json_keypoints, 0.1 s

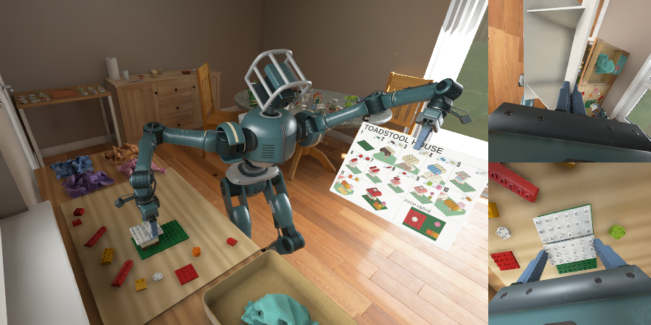R 175 -598 97, 0 0 -100, -98 -18 0, 89. L 542 279 430, 13 -48 -87, 24 -83 50, 3. Base. Camera 1008 -645 828, -76 41 -50, 45 89 3
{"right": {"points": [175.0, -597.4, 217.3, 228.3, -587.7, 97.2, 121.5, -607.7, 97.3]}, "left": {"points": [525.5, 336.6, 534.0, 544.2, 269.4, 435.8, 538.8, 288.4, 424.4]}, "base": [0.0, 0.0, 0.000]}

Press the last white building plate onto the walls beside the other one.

{"right": {"points": [175.3, -598.7, 214.8, 223.2, -590.0, 94.7, 127.2, -608.1, 94.9]}, "left": {"points": [525.1, 337.1, 534.7, 543.6, 270.6, 436.0, 538.9, 287.2, 426.0]}, "base": [-0.3, 0.2, 0.000]}
